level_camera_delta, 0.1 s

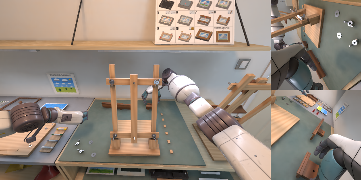R 131 523 718, 1 100 0, -100 1 10, 78, tips 21 9 153, 33 107 155, 9 107 154. L -329 445 479, -19 52 83, -97 -22 -9, 25, tips 21 -26 153, 22 -90 154, 9 -55 93. Base. Head 0 30. Camera 1445, 0 50 87, 100 0 0

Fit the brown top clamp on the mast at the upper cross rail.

R499520500500499500501t500500500i500500500m500500501 L500500500500500500499t500500500i500500500m500500500 B500500500
